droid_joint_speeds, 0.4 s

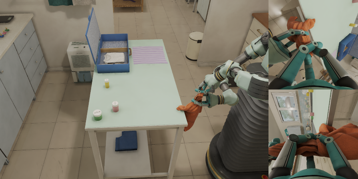R joints 36 14 -83 107 -12 -108 -32, 539 -6 895, 100 -4 -9, -6 51 -86, 2, tips 0 -5 141, -3 5 143, -11 -11 144. L joints 105 18 -111 118 79 -76 -37, 523 -6 986, 52 -21 -83, 85 24 47, 26, tips 0 -15 137, -1 20 138, 27 -6 132. Torso joints 376. Base. Camera 943 952 1855, -2 -75 -66, -100 4 -1

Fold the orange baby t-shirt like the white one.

[0.02, 0.00, 0.00, -0.05, 0.01, 0.04, 0.01, 0.73, 0.000, 0.000, 0.000, 0.002, 0.000, 0.003, 0.000, 0.000, 0.000, -0.03, 0.00, 0.00, -0.06, 0.00, 0.04, -0.07, 0.65, 0.000, 0.000, 0.000, 0.000, 0.000, 0.000, 0.000, 0.000, 0.002, 0.000, -0.003, 0.000, 0.000]
